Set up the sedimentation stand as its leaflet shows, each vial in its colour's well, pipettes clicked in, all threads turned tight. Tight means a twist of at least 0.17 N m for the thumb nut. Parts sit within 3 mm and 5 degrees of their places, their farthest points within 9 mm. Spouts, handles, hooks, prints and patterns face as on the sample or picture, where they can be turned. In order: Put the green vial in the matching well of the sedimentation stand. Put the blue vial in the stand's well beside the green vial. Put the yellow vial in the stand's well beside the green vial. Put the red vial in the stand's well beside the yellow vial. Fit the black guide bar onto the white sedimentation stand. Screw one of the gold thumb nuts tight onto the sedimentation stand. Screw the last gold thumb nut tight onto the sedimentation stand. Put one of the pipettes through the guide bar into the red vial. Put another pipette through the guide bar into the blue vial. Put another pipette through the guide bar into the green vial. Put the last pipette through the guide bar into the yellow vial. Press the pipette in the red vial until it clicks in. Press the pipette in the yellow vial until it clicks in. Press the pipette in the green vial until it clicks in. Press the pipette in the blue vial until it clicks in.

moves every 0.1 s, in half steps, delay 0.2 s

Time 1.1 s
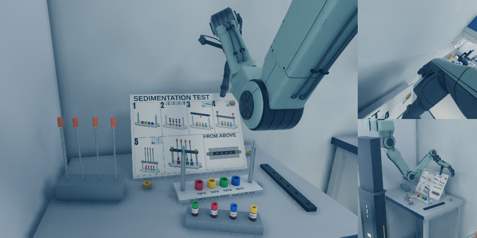C515 R553535465499599514578492562115t519487648i527625649m505626650r484626645e545526363

hold
B495500500
B484500500
B470500500
B460500500
B456500500
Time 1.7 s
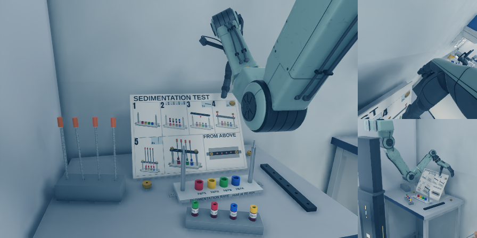C515 R555535462499599513578492563115t519487648i527625649m505626650r484626645e546526360

B460500500
B470500500
B485500500
hold
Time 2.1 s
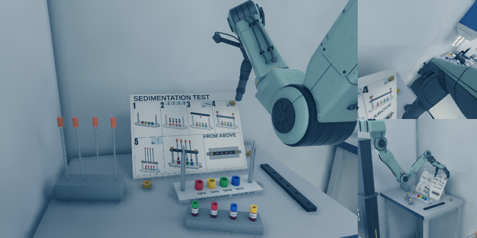C515 R563534443499599514578492562115t519487648i527625649m505626650r484626645e553526344

hold
hold
hold
hold
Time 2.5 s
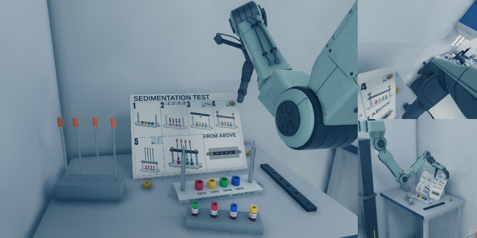C515 R563535443499599514578492563115t519487648i527625649m505626650r484626645e555526340

hold
hold
hold
Ri499500500m500497500
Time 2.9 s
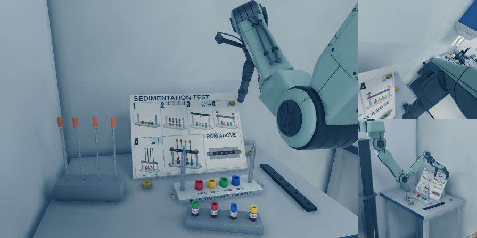C515 R563534442499599514578492562115t519487648i527625649m505626650r484626645e555526340

Ri497500500m500477497r500485501
Ri495500500m501444479r500454492
Ri494500499m502436451r502429461
Rm502458448r503443442
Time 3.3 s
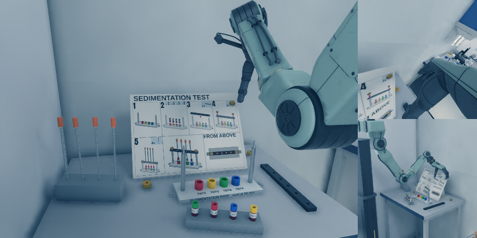C515 R563535442499599514578492562115t519487648i526625649m505617649r484622646e555526340

Rm502485465r503474451
Rm501497487
Rm500499496r500499492
Rt500501500i499501500r500501495
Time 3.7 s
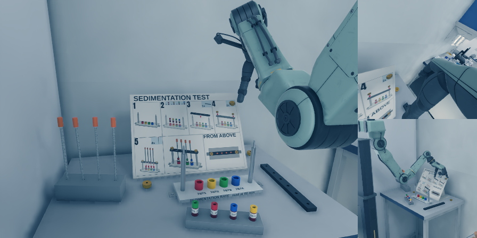C515 R563535442499599513578492562080t520487647i520620650m508553594r486548590e555526340

R495504494499496498500t500504501i499497500m500500499
R488510484496490495500t500507501i500494500
R476518469492484493500t500509501i500491500
R466526454491476491500t500510500i500491500
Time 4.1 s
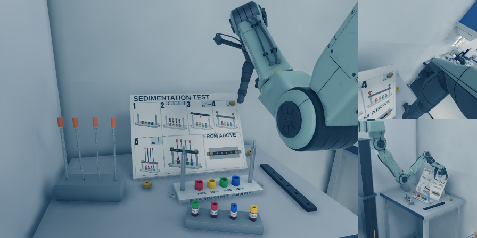C515 R563535442499599513577492563078t520489648i519619650m508552590r487548581e555527340

R460532446488472488500t500510500i500490500
R457534443489470486500t500510500i500490500
R456534441489468486500t500510500i500490500
R456536441489470486500t500511500i500490500
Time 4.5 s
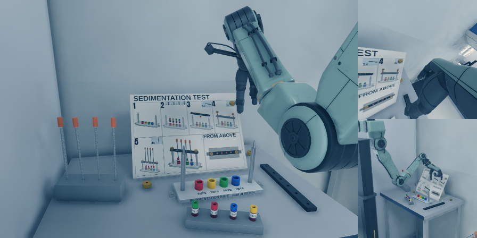C515 R555541431506600506562492578057t520503649i520605650m508552590r487548580e554531332

R456534441490470485500t500511500i500489500
R456534441492468484500t500510500i500489500
R456534441492468484500t499510500i500489500
R457534439494470483500t500510500i500495500
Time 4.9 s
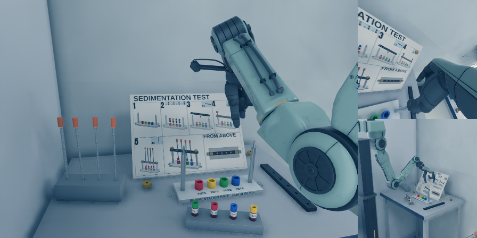C515 R546549418518598501541491591036t520516649i520591650m508552589r487548580e553536319

R458534441494470483500t500501500i500497500
R458534441496470482500t501510498i502486497m500500498r500500498
R457534439496468482500t500501500i500498500m500501500r500500499
R456532437498468483500t500503500m500500501
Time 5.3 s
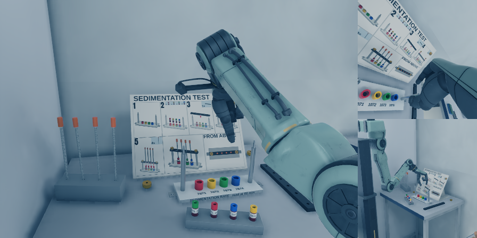C515 R538555406530596502520492598024t520525649i520584650m508552589r487548580e554540306

R457530439500470482500i499506501r500500501
R457532439500470482500t500502500
R457532439500470482500
R459532438501470484500
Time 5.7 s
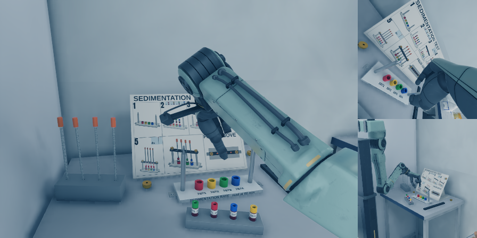C515 R527563391543589512491491599019t520529649i520582650m508552590r487548580e559542293

R458534436504468485500
R458536436506468484500
R462538441504472485500
R467540450505476487500
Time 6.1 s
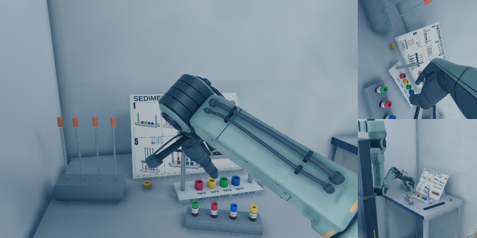C515 R518570377551582526466492594018t520530648i520582650m508552590r487548580e567542284

R476538465503482492500
R488536479500490496500
R494524492
hold
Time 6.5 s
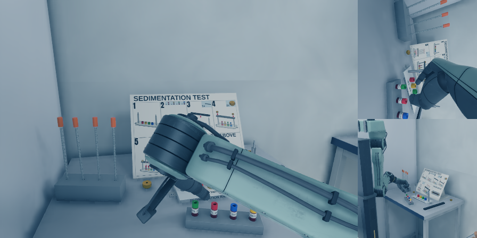C515 R512578368553576537451492587018t520530648i520582650m508552590r487548580e574542281

hold
R497512504i500499500
R495526507t499504500i500496500
R495530504500498500500i500495500
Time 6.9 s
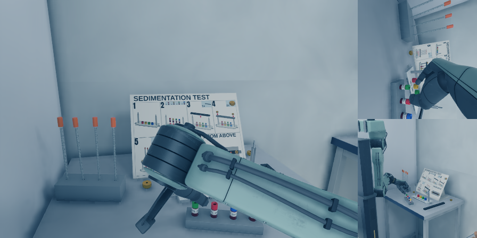C515 R511580368553576537450493586018t520530648i520582650m508552590r487548580e574542281

R498528501t500504500i501495500
R500520500t500504500i500495500
R500512500501500502500t500504500i500495500
Rt500504500i500495500
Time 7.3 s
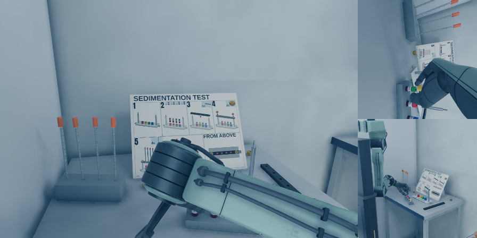C515 R510586368553576537450493586012t519534648i521578650m508552590r487548580e574542281

Rt500504500i501495500
Rt500504500i501495500
Rt500504500i501494500
Rt500503499i500496498m500500499r500500499
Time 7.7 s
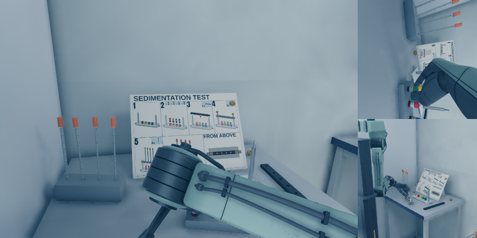C515 R510588368553576538450492586004t519539649i521571650m508552590r487548580e574542281

Rt501507498i501492497m500500497r500500497
R500498500t502511496i502490496m500500496r500500496
R500482500m500500496r500500496
R503464505t501512497i501489497m500500496r500500497
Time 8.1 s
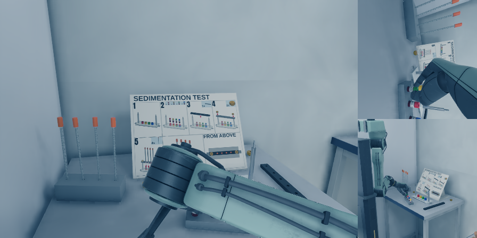C515 R510588368553576538450492586002t519539649i522569650m508552588r487548578e574542281

R517458525500496500500t501511497m500500496r500500497
R533462549500490500500i502489496m500500496r500500497
R544474563500488500500m500500496r500501497
R549486569500486500500m500500496r500501497
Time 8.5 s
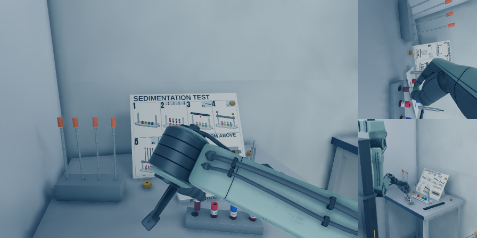C515 R512580372552576539448493585001t519540648i521569650m508552582r487548573e574542280

R553492572502484499500
R553494572502484499500m500501497r500501497
R552494570502486499500
R549494569502486499500
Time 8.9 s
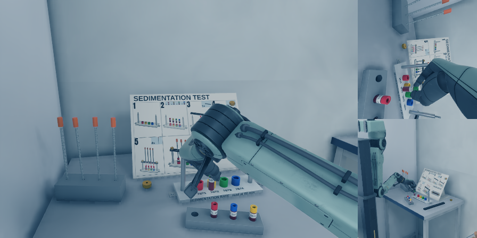C515 R522577386548577543440493579001t519540648i522569650m508553578r487549570e573541276

R544500563502486499500t502511497m500501499r500502499
R532508547503490501500
R518512527501494502500
hold
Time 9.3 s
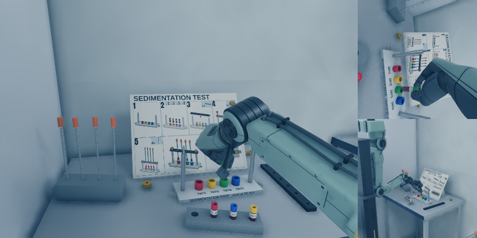C515 R532577401543576548431493572002t519540648i522569650m508554576r487551568e569542277

R501502502
hold
R500500500
R500502500
R500506500
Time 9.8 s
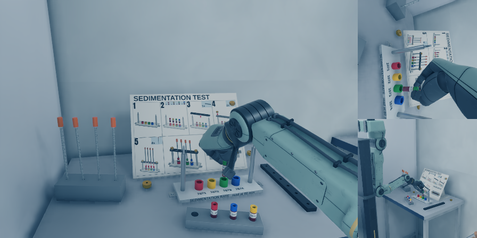C515 R535578405541577549430492571002t519540648i522569650m508554576r487552567e567542278

R500512500501500502500
R500514500
R502518499
R500522500
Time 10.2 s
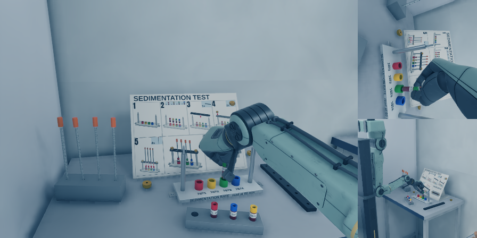C515 R535580405541577550430492571002t519540648i522569650m508554576r487552567e567542278

R500526500
R500522500
R500514500
R500506500
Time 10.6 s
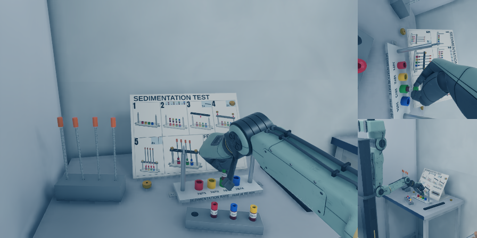C515 R535585405541577550430492571002t520540648i522569650m508554576r487552567e568542278

hold
hold
R500502500t502508498i501493498
Rt500502500i500498500
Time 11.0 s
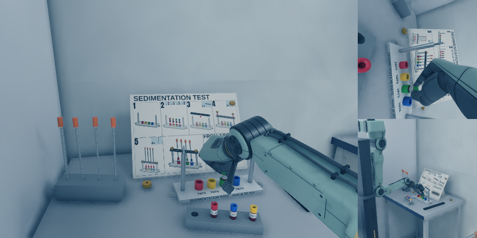C515 R535586405541577550430491571002t520540648i522569650m508554576r487552567e568542278

Rt500499500i500501500
hold
Rt500499500
R500500500i500501500
